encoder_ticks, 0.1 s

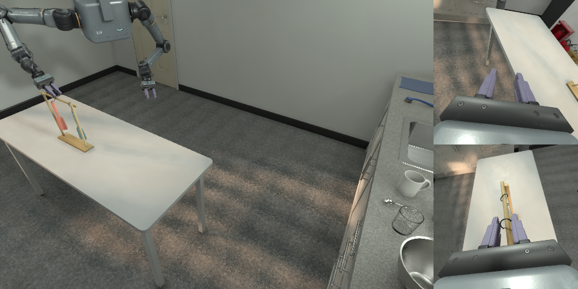R joints 74 121 -114 130 -11 9 -121, 307 -435 338, 66 37 -66, 48 -87 0, 26. L joints -19 33 -53 117 42 -30 -157, 344 117 174, 80 -17 -57, -9 -98 17, 40. Torso joints 588. Base. Camera 1975 -410 1050, -65 44 -62, 55 83 1
2885,3429,747,3525,1917,2148,674,26,1835,2420,1442,3378,2524,1710,257,40,588,0,0,2048

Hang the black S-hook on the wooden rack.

2884,3420,729,3519,1932,2144,666,0,1835,2420,1443,3378,2524,1710,258,40,588,0,0,2048
